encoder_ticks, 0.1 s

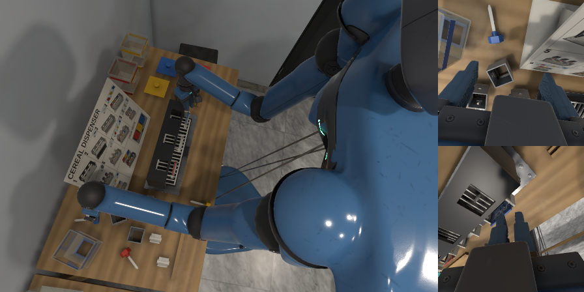R joints 1 7 93 5 -110 23, 438 -204 172, -18 8 -98, -38 -92 -1, 14. L joints 12 12 90 0 -92 0, 536 310 190, 17 3 -99, 20 -98 0, 94. Torso joints 805. Base. Camera 249 336 1179, -1 -39 -92, -90 -40 18
2059,2124,3108,2103,791,2306,14,2182,2179,3076,2049,1000,2047,94,805,0,0,2048

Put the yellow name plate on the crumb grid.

2044,2142,3090,2044,786,2025,14,2182,2179,3076,2049,1000,2047,94,805,0,0,2048
